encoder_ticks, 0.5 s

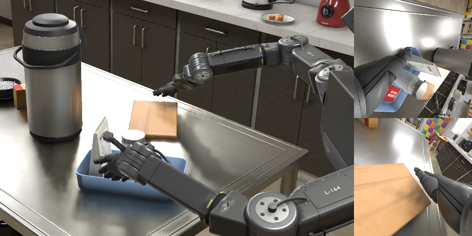R joints 67 88 -79 90 56 -53 81, 487 -599 11, 20 12 -97, 49 -87 0, 25, tips 47 87 62, 23 120 82, 4 129 85, -15 120 85, -34 104 71. L joints 76 26 -73 71 -61 45 -83, 629 -47 158, -9 -99 12, -48 15 86, 25, tips 47 -87 62, 22 -120 81, 3 -129 86, -15 -122 82, -34 -104 71. Torso joints 693. Camera 601 1145 786, -7 -90 -42, -100 6 5
2813,3054,1145,3068,2683,1445,2969,25,47,87,62,23,120,82,4,129,85,-15,120,85,-34,104,71,2914,2340,1223,2856,1354,2563,1098,25,47,-87,62,22,-120,81,3,-129,86,-15,-122,82,-34,-104,71,693

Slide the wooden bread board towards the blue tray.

2793,3049,1139,3136,2627,1422,3059,24,47,87,62,23,120,82,3,128,86,-15,122,81,-34,104,71,2914,2340,1223,2855,1354,2563,1098,25,47,-87,62,23,-120,82,3,-129,86,-15,-121,82,-34,-105,70,693
